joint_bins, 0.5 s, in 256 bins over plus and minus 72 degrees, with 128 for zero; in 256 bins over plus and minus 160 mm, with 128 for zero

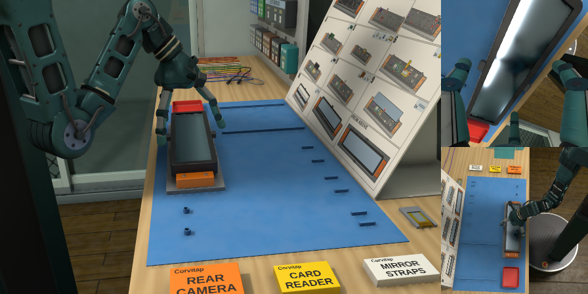R joints -79 0 138 -31 -106 -148, 191 264 67, 1 -1 -100, -87 -49 0, 148, tips 0 -89 151, 70 40 153, -70 40 153. Torso joints 639. Base. Camera 594 -423 370, -37 83 -41, 92 40 -2

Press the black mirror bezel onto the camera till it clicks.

128 131 130 127 124 125 255 128 130 129 122 125 131 133 125 130 128 128 128 128
